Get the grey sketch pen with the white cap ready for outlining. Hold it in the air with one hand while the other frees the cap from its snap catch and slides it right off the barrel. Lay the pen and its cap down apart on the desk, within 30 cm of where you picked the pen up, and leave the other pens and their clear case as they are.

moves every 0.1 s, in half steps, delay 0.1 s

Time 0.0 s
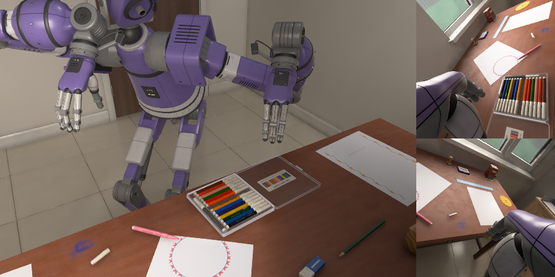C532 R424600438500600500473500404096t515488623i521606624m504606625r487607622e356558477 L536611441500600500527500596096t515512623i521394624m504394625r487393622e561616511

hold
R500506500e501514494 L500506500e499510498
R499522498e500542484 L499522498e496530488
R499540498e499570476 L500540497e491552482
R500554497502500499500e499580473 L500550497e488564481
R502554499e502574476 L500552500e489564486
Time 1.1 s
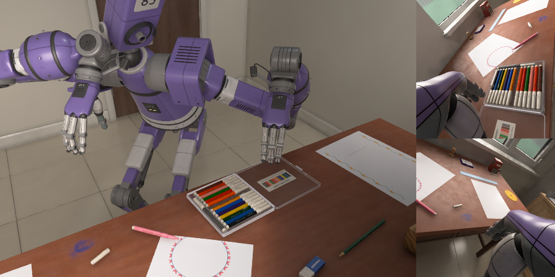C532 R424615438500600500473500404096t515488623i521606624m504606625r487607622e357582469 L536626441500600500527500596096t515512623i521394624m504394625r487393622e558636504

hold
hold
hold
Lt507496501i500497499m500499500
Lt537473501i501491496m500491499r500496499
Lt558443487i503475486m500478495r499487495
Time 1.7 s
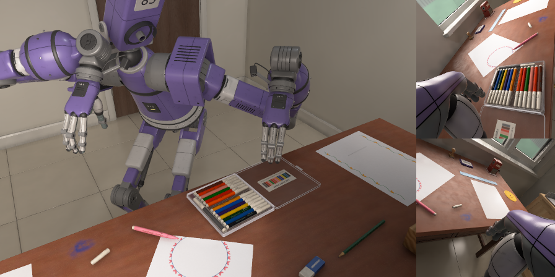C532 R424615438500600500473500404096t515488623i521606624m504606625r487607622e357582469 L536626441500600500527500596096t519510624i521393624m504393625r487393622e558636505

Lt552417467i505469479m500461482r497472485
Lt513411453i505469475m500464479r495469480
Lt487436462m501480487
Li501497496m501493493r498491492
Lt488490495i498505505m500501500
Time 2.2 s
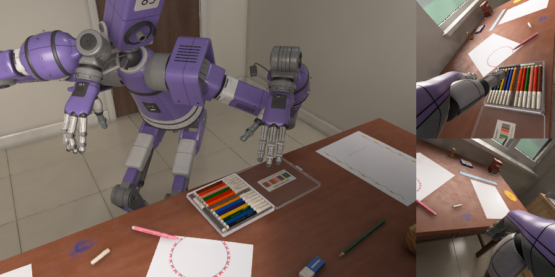C532 R424615438500600500473500404096t515488623i521606624m504606625r487607622e357582469 L536626441500600500527500596036t567404579i527357598m504351606r483359602e558636505

Lt494506506i493527522m499521513r501512509
Lt491521512i491557526m499574515r502551520
Lt482535511i493577518m501600481r506591497
Lt471544500i497562506m502579458r507587459
Lt472537495m502536459r504551450
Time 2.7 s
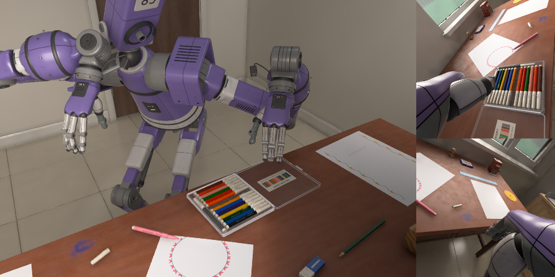C532 R424615438500600500473500404096t515488623i521606624m504606625r487607622e357582469 L536626441500600500527500596000t547424588i517429629m505440609r487430615e558636505

Lt482522495i500507498
Lt490511497i500504499m501502493r501501490
Lt496502497i500504499m500500494r500500494
L495502491496506501500t498501498i500504499
L490502477490512503500t499501498m500500498e503496510
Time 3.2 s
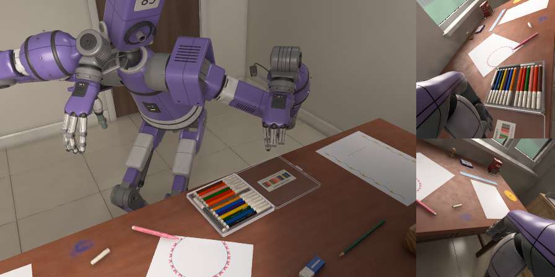C532 R424615438500600500473500404096t515488623i521606624m504606625r487607622e357582469 L536626440500600500527500596000t523455583i517450625m506456575r490460567e558637505

L484506460485522507500t499501498e503498510
L480508445479530509500t499501498e497506500
L475510436474534513500t499500499
L477512434473534514500
L477512434474536515500e486524473
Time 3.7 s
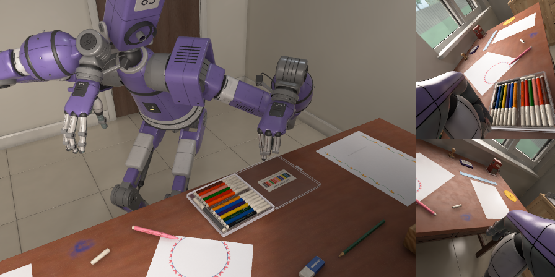C532 R424615438500600500473500404096t515488623i521606624m504606625r487607622e357582469 L530628427491598485548518586000t521456581i517452625m506456574r490460566e557638504

L477514432474536518500
L478514436478534517500
L481516446482528516500
L483514455487520513500
L486512463
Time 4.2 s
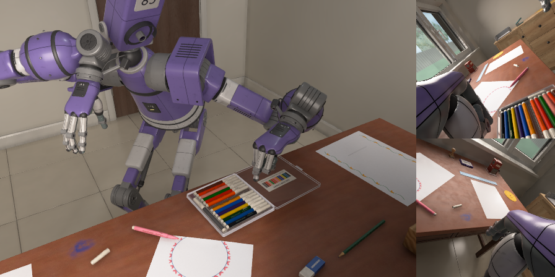C532 R424615438500600500473500404096t515488623i521606624m504606625r487607622e357582469 L524631411471592472566540564000t521456580i517452625m506456574r490460566e555640496

L490508475
hold
hold
L500500500
hold
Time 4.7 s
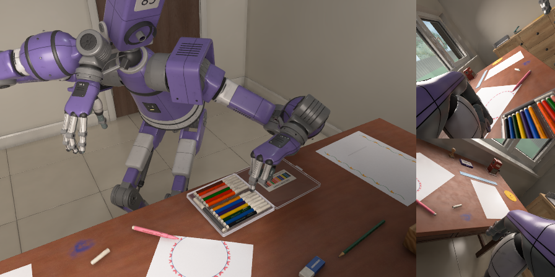C532 R424615438500600500473500404096t515488623i521606624m504606625r487607622e357582469 L522632407469591471566542562000t521456580i517452625m506456574r490460566e555640494

L489506489
L470518475
L450534455
L432546442
L433552441
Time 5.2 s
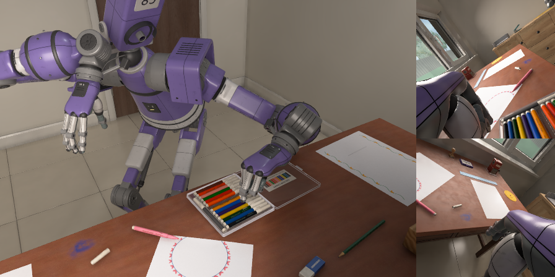C532 R424615438500600500473500404096t515488623i521606624m504606625r487607622e357582469 L513638399469591472566542562000t521456580i517452625m506456574r490460566e555638490

L446552453
L468538472
L486518488
hold
hold
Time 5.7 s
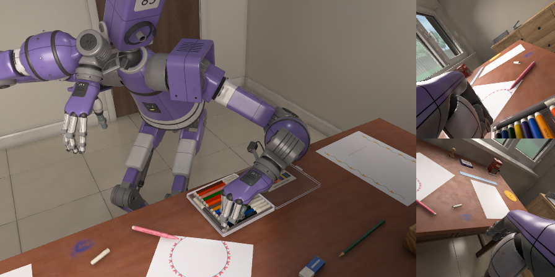C532 R424615438500600500473500404096t515488623i521606624m504606625r487607622e357582469 L505646392469591472566542562000t521456580i517452625m506456574r490460566e554637486

L500502500
L502508499
L503514498
L503514498
L502510499
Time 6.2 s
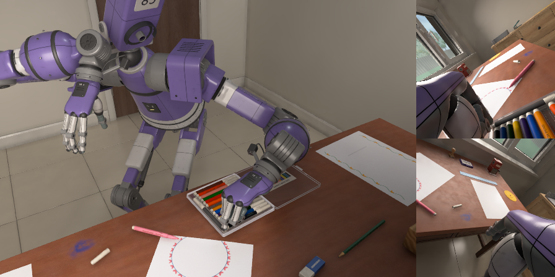C532 R424615438500600500473500404096t515488623i521606624m504606625r487607622e357582469 L506648392469591471566542562000t521456580i517452625m506456574r490460566e553638486

L502506499
L500506500
Li500501500
hold
hold
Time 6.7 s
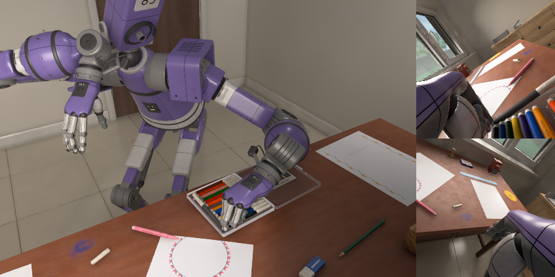C532 R424615438500600500473500404096t515488623i521606624m504606625r487607622e357582469 L506649392469591471566543562000t521456580i517452625m506456574r490460566e553639486

hold
Li500501500
L500504503
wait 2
L498504501
Li500503499
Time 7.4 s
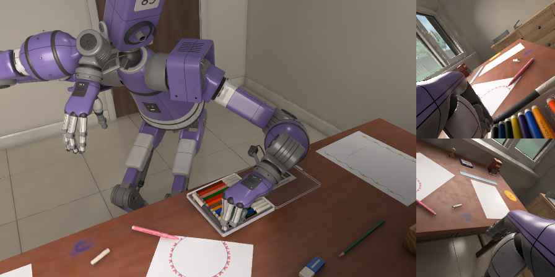C532 R424615438500600500473500404096t515488623i521606624m504606625r487607622e357582469 L506649392469590471566543562000t521456580i517451625m506456574r490460566e553639487

hold
hold
L498504501i501503499
L497504502
hold
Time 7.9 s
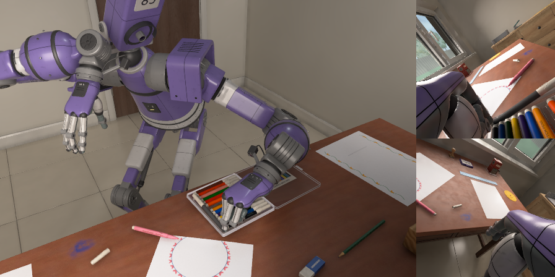C532 R424615438500600500473500404096t515488623i521606624m504606625r487607622e357582469 L506649392469590471566543562000t521456580i517452625m506456574r490460566e553639487

Li500503499
hold
hold
hold
L500504503
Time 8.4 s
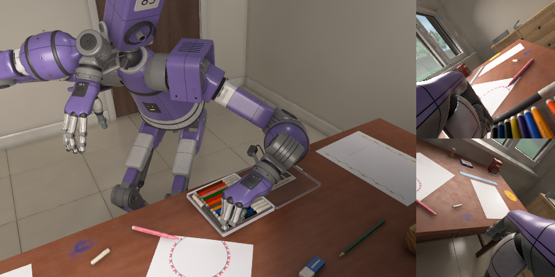C532 R424615438500600500473500404096t515488623i521606624m504606625r487607622e357582469 L506649392469590471566543562000t521456580i517452625m506456574r490460566e553639487

hold
L498504504
hold
hold
hold
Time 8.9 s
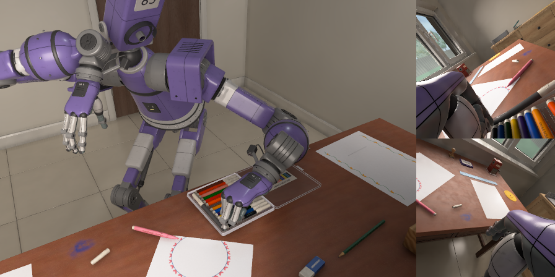C532 R424615438500600500473500404096t515488623i521606624m504606625r487607622e357582469 L505649393469590471566543562000t521456580i517453624m506456574r490460566e553639487

hold
L498504501
L497504502
hold
hold
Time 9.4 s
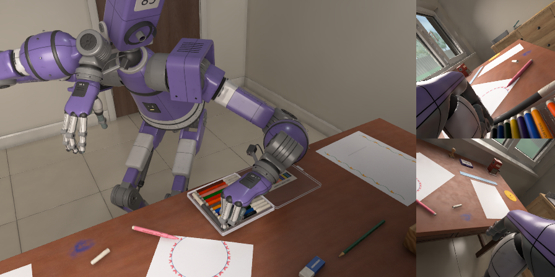C532 R424615438500600500473500404096t515488623i521606624m504606625r487607622e357582469 L505649393469590471566543562000t521456580i517453624m506456574r490460566e553639487

hold
Li500501500
hold
L500504503
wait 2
L498504501
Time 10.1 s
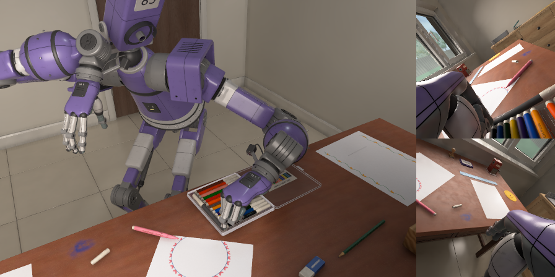C532 R424615438500600500473500404096t515488623i521606624m504606625r487607622e357582469 L505649393469590471566543562000t521456580i517453624m506456574r490460566e553639488

hold
Li500499500
hold
L500502500
L498500501
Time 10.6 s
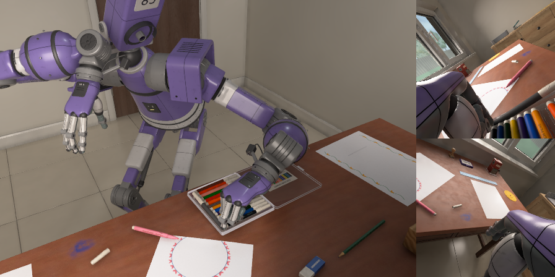C532 R424615438500600500473500404096t515488623i521606624m504606625r487607622e357582469 L505649393469591471566543562000t521456580i517453624m506456574r490460566e553639488

L498496501i500499500
L500494500
L502492499i499498501
Li499498501
L500496500
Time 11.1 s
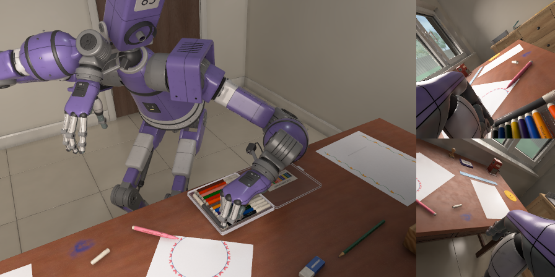C532 R424615438500600500473500404096t515488623i521606624m504606625r487607622e357582469 L505648393469591471566542562000t521456580i517454624m506456574r490460566e554639487

hold
hold
L494488505507504492500
L489476511515510483500
L477470523522514473500e527406469
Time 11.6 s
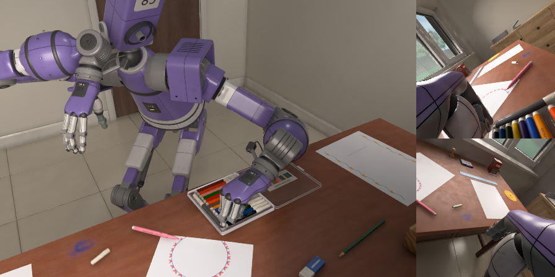C532 R424615438500600500473500404096t515488623i521606624m504606625r487607622e357582469 L504646394472593475569538562000t521456580i517452625m506456574r490460566e555633485

L469476535525514467500e524382466
L470482533521512471500
L484492528517510479500e500468480
L487494523515508483500e472552461
L479494519513508485500e466558453
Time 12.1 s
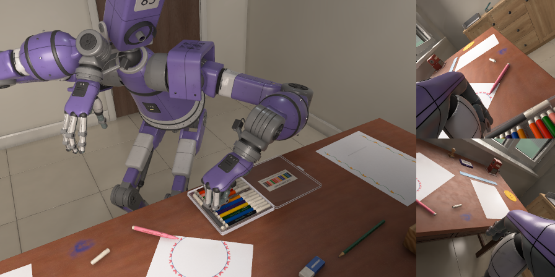C532 R424615438500600500473500404096t515488623i521606624m504606625r487607622e357582469 L499642402493600494581509558000t521456580i517452625m506456574r490460566e557619477

L474492523512508483500
L476494531511508481500
L481494528507506487500
hold
hold
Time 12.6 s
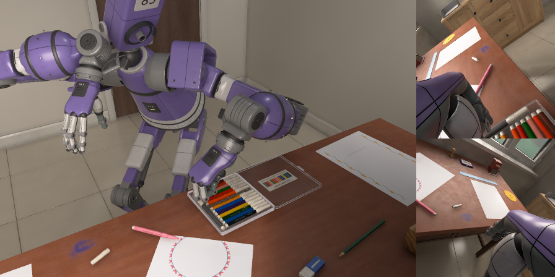C532 R424615438500600500473500404096t515488623i521606624m504606625r487607622e357582469 L495640409506600503584493553000t521456580i517452625m506456574r490460566e553621471

hold
Li500499500
Lt500500509i499490503
Lt498509530i498470505
Lt496534543i498455502
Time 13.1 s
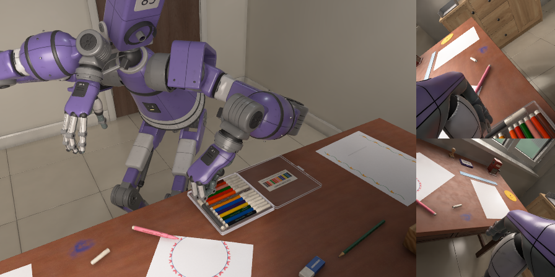C532 R424615438500600500473500404096t515488623i521606624m504606625r487607622e357582469 L495640409506600503584493553000t521456591i516441627m506456574r490460566e553621471

Lt494552534i499457498
Lt496546515i500470495
Lt498529500i500484496
hold
hold
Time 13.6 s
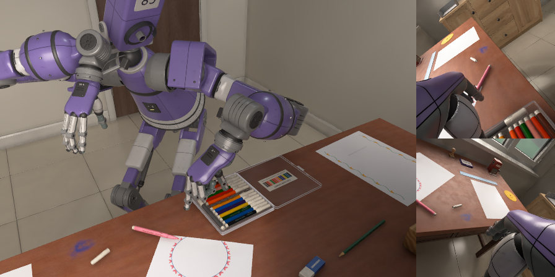C532 R424615438500600500473500404096t515488623i521606624m504606625r487607622e357582469 L495640409506600503584493553069t515510624i515396624m506456574r490460566e553621471

hold
Rt500504501i500497501m500496500r500496500 L497502502t500495501i500504501
Rt500509501i500491501m500491500r500491500 L497504505t500489501i500510501
Rt500511501i500489501m500488500r500488500 L495506509502500499500t500486500i500512501
Rt500512500i500488500m500488500r500488500 L495508509t500488497i500510500
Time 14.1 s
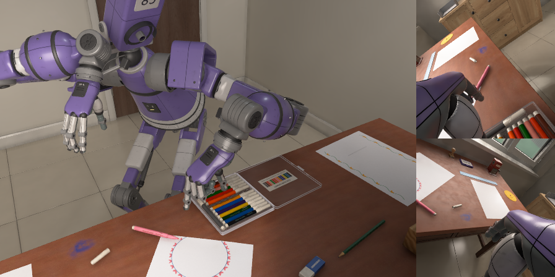C532 R424615438500600500473500404087t515496624i521597626m504598625r488598622e357582469 L494641410506600504584493553056t515502624i515405626m506456574r490460566e554621471

Rt500512500i500489500m500488500r500488500 L493510511t500489491i500510491
Rt500512500i500489500m500488500r500488500 L493508511t500487483i500512485
Rt500514500i500488500m500488500r500488500 L493508511i501511483
Rt500513500i500489500m500488500r500488500 L493508511t500489490i501510489
Rt500511500i500488500m500488500r500488500 L494508512t501489497i502510496
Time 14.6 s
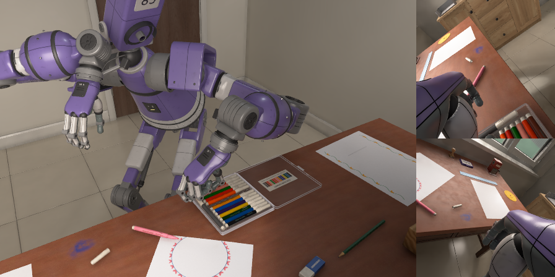C532 R424615438500600500473500404050t515515624i521579626m504580625r488580622e357582469 L492643412506600504584493553029t516484607i516423608m506456574r490460566e555621473

Rt500509500i500488500m500488500r500488500 L494508512t501489499i501510499
Rt500508500i500494500m500495500r500495500 L495508509t501494500i500502500
Rt500502500i500495500m500495500r500496500 L495510509t501494497i501507497m500500498r500500498
Rt500503500r500498500 L493510511t500503500i500504500m500500499r501500500
Rt500502499i500496499 L493508511t500501500m500500501r500500501
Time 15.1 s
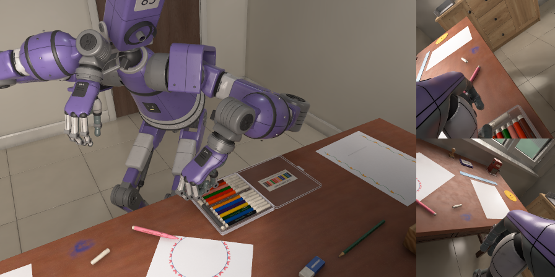C532 R424615438500600500473500404029t515524624i521568626m504568625r488569622e357582469 L491645415506600504584493553012t517472605i518434606m506456573r490460565e556620475

Rt501512497i500492498m500496499 L495506509t500500501m500500501
Rt500502500i500499500m500499500 L496506508t500497500
Rt500499501i500502501m500501500 L497504505t500497499i500504499
Rm500502500 L497504505t501490496i502512495m500500497r500500497
Rm500501500 Lt500499500i500502500m500500501r500500499
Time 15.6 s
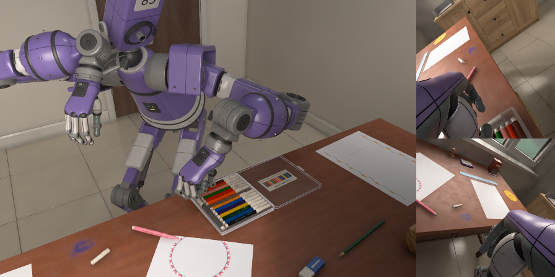C532 R424615438500600500473500404025t515527624i521566626m504567625r488568622e357582469 L489646417506600504584493553008t517470605i518438606m506457573r490460566e556620476

Li499497501m500500501
Lr500500502
hold
hold
hold
L502512499
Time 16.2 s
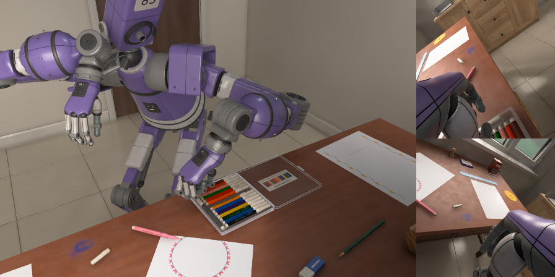C532 R424615438500600500473500404026t515527625i521567626m504567625r488568622e357582469 L489647417506600504584493553010t517471606i518435607m506457574r490460566e556620476

L502522499
L502524499
L500518500
L500514500500502500500
L500510500
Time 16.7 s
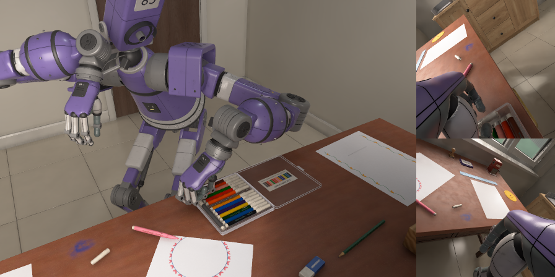C532 R424615438500600500473500404026t515527625i521567626m504567625r488568622e357582469 L489651417506600504585493553010t517471606i518435607m506457574r490460566e556622478

hold
hold
hold
Lt500495500i500505500
hold
hold
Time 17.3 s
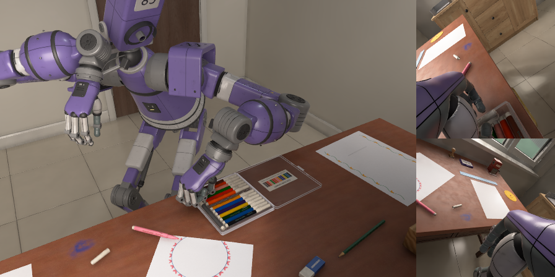C532 R424615438500600500473500404026t515527625i521567626m504567625r488568622e357582469 L490652417506600504585493552005t517468606i518439608m506457574r490460566e556622478

Li500505500
Lt500499500i500505500
Lt500499500
Lt501498500i501505500
Lt501497500i501505500
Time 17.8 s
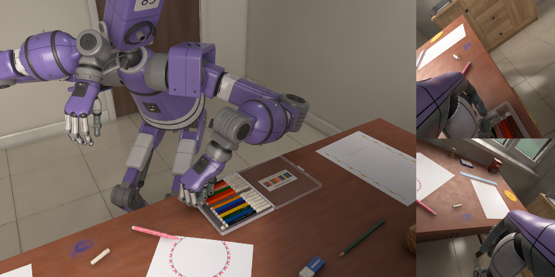C532 R424615438500600500473500404026t515527625i521567626m504567625r488568622e357582469 L490652417506600504585493552000t517465606i519444608m506457574r490460566e556622478

Lt500501500i500501500
Lt500499499i500502498m500500498r500500498
Lm500500497r500500497
Lt500496498i500503498m500500497
Lm500500497r500500497
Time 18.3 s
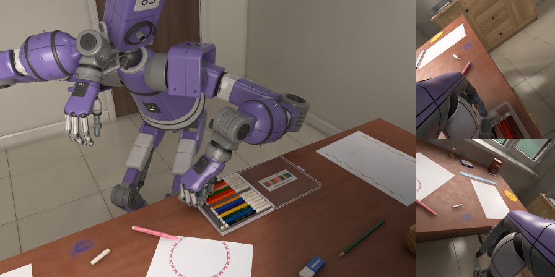C532 R424615438500600500473500404026t515527625i521567626m504567625r488568622e357582469 L490652417506600504585492552000t517466606i519445608m506456572r490460564e556622478

Lt500497499m500500497
Lr500499498
L500498500t501494498i501505498m500500498r500499498
L500494500t501493497i501506497m500500497r500499497
L500490500m500500497
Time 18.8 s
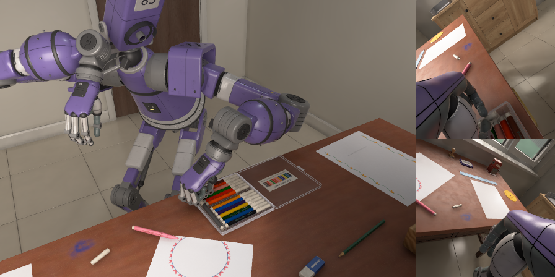C532 R424615438500600500473500404026t515527625i521567626m504567625r488568622e357582469 L490652417506600504585493552000t517466607i519445608m506456568r490459560e556622478

L500484500m500500497r500499497
L500476500500502503500m500500497r500499497
L497464500500510503500
L486454495498518504500
L470444491498524507500m500499499r500499499
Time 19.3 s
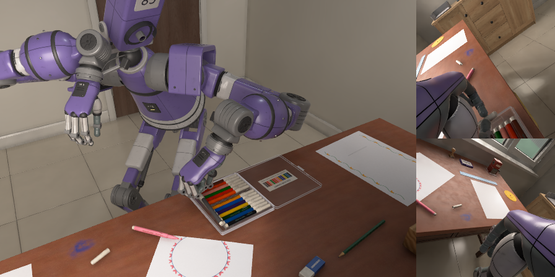C532 R424615438500600500473500404026t515527625i521567626m504567625r488568622e357582469 L488644417505600503588494547000t517465607i519445608m507456564r490458557e555620475

L456446489498526507500
L449460487498526507500
L452478487498520504500
L464490490
L477496493498502501500
